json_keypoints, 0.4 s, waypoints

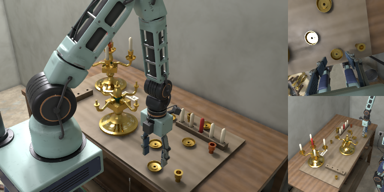R 350 -71 872, 1 1 -100, 1 -100 -1, 74. Base. Camera -275 -616 1613, 62 60 -51, 70 -71 1
{"arm": {"points": [349.5, -71.9, 992.0, 349.7, -23.8, 872.4, 350.6, -117.9, 871.6]}, "base": [0.0, 0.0, 0.000]}

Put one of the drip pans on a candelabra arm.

{"arm": {"points": [349.3, -73.0, 957.2, 349.4, -25.9, 837.2, 350.3, -120.0, 837.2]}, "base": [-0.2, 0.1, 0.000]}
